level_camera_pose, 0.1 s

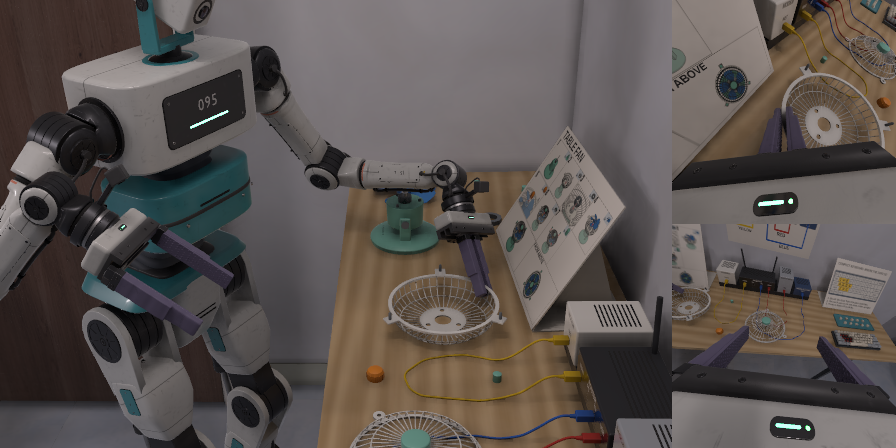R -207 596 954, 81 55 -19, -17 -9 -98, 128. L 259 881 1404, 19 68 -71, -76 -36 -54, 8. Base. Camera 917, -2 45 89, 100 5 0
R448649488581555481483491402128 L565720601519568429424464446008 B500500500

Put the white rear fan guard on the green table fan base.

L565716601519568429424464446000
